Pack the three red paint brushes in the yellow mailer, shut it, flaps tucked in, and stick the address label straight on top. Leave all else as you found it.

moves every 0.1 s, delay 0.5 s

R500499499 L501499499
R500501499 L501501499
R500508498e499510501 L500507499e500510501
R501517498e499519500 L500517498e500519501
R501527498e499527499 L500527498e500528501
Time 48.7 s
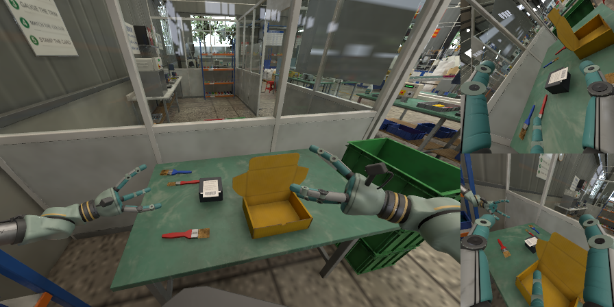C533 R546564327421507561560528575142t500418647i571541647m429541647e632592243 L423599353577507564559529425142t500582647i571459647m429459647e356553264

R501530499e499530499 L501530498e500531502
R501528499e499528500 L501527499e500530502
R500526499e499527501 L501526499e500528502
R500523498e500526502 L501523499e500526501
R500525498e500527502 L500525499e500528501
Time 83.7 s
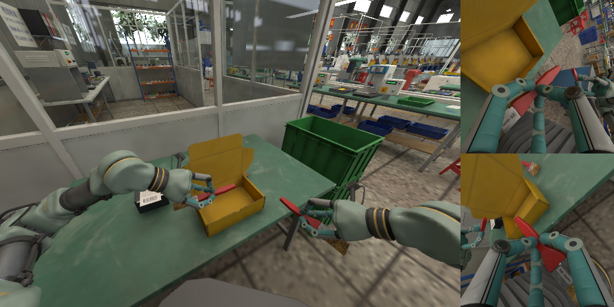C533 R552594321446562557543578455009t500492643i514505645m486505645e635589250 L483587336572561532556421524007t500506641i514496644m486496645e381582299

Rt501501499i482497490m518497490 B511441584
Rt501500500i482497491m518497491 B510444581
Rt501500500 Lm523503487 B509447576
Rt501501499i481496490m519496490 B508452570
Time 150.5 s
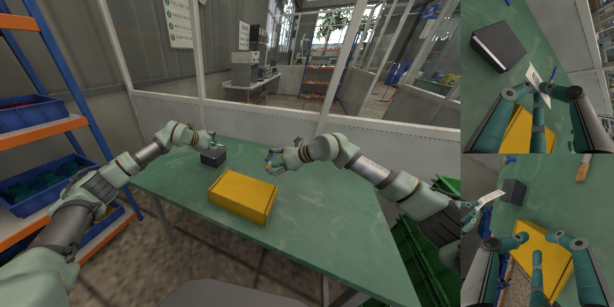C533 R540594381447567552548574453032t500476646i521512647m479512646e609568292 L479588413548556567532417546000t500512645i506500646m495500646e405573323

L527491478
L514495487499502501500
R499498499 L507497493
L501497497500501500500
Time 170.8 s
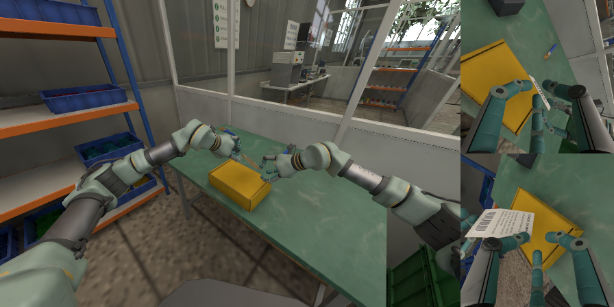C533 R534601378445567550549574455031t500476646i520512647m480512646e608570292 L505584390554561558542421545020t500518647i515491646m485491646e412570328

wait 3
B499497504
B495490514
R500499498 B489479528
Lm501500500 B484468542
B480458555
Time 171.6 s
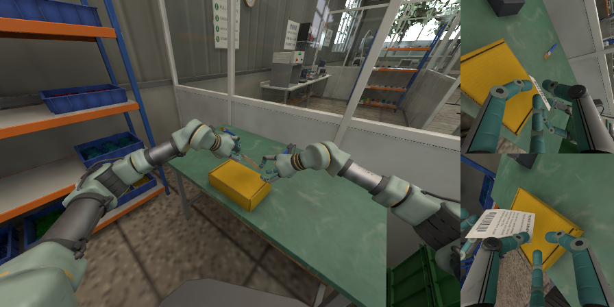C533 R534600378445567550549574455031t500476646i520512647m480512646e608570292 L505584390554561558542421545020t500518647i515491646m484491647e412570328

B477451565
B475445573
B474440579
B473438582
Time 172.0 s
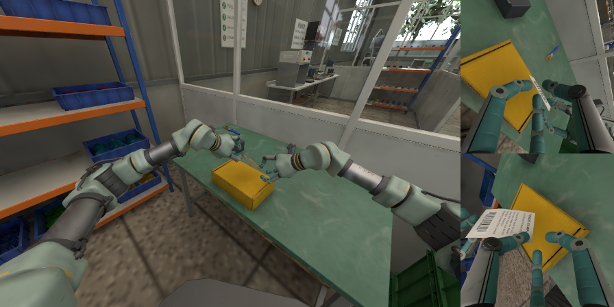C533 R535601377446567550550574455031t500476646i520512647m480512646e609570290 L505584389554561558542421545020t500518647i515491646m484491647e414570328

B473438582
B474441578
B476445572
Lm500500501 B478452563
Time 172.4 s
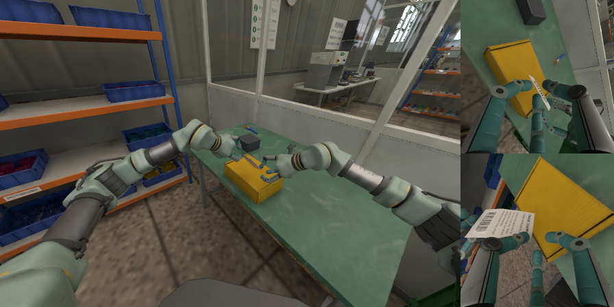C533 R534600378445567550549574455031t500476646i520512647m480512646e608570291 L505583389554561558542421545020t500518647i515491646m485491646e413570332

B481461553
B486471540
B491481526
B496491512
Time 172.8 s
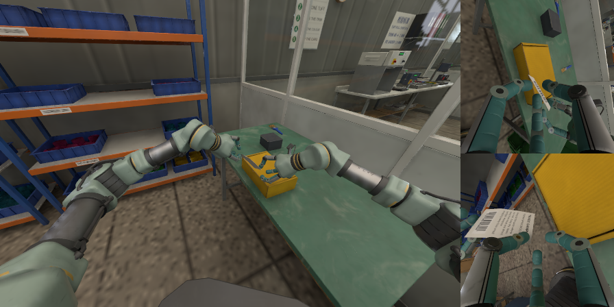C533 R534600378445567550549574455031t500476646i520512647m480512646e608570292 L505583390554561558542421545020t500518647i515491646m485491646e413570332

Lm500500499
hold
Lm499500499
hold
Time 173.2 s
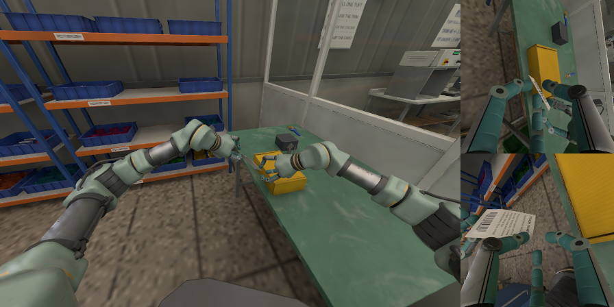C533 R534601378445567551549574455031t500476646i520512647m480512646e607570293 L504583390554561558542421545020t500518647i515491646m485491647e412570330

hold
hold
hold
hold
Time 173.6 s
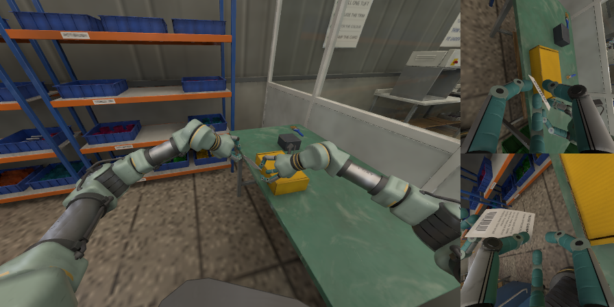C533 R534601378445567550549574455031t500476646i520512647m480512646e608570292 L505584390554561558542421545020t500518647i515491646m485491647e413570327

hold
hold
hold
R504497498 Lm501500500
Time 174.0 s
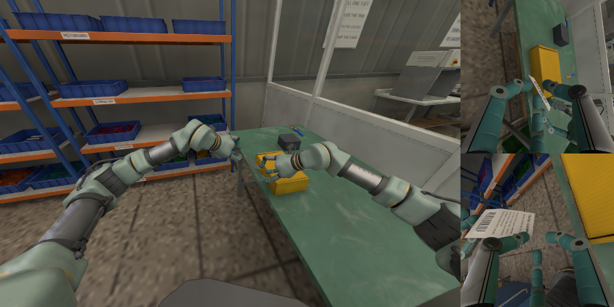C533 R534601378445567550549574455031t500476646i520512647m480512646e608570292 L505583389554561558542421545020t500518647i515491646m484491646e412570328

R510496497
R522492495
R533490495500501500500 Lm500500501
R545490499500503500500 L505498500501500501500
R552492504500506500500 L511497503502501502500
R555497513500509500500 L522495507505502505500
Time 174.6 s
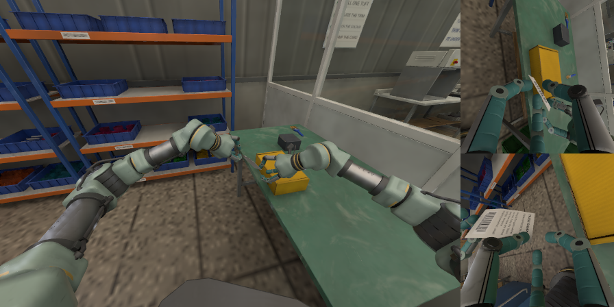C533 R534601378445567550549574455031t500476646i520512647m480512646e608570292 L505584390554561558542421545020t500518647i515491646m484491646e412570328

R556501520500512500500 L532494512507503508500
R555504524500513500500 L541493515509504510500
R555505525500514500500 L546493517510505511500m500501499
R551504524500514500500 L547494517510505510500
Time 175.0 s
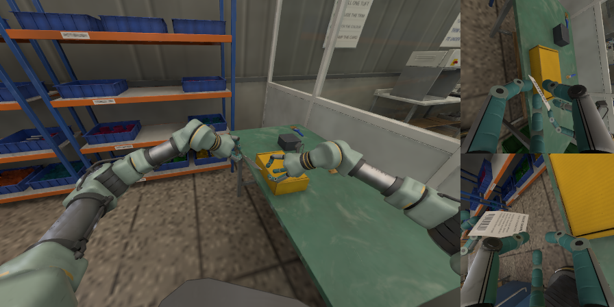C533 R543598377446567551549574454031t500476646i520512647m480512646e613568288 L505584390554561558542421545020t500518647i515491646m484491647e413570328

R546503522500513500500 L546496516510505510500
R535502516501510500500 L544498516510504509500
R523501511501507499500 L542500515509504509500
R512500505 L540502514508504508500e548489502
